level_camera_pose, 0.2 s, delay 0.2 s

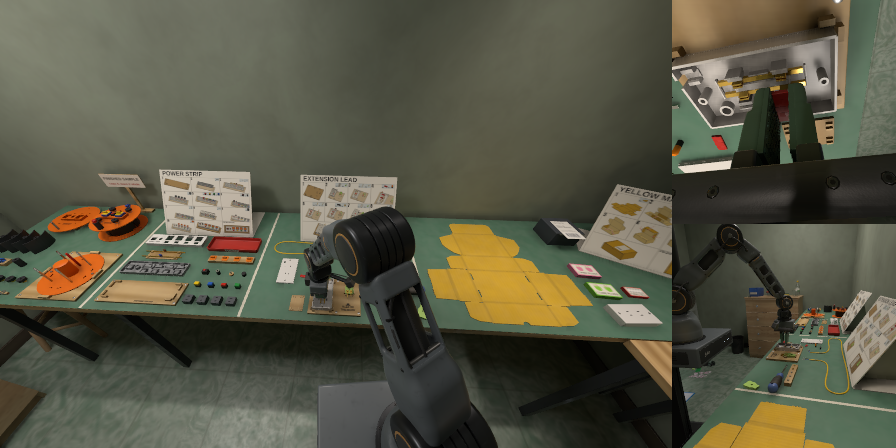R -52 690 433, 0 100 -1, -6 -1 -100, 11. Base. Camera 745, 0 66 76, 100 0 0
R487673358500600499494499400011 B500500500

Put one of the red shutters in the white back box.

R488673358500600499494499400006
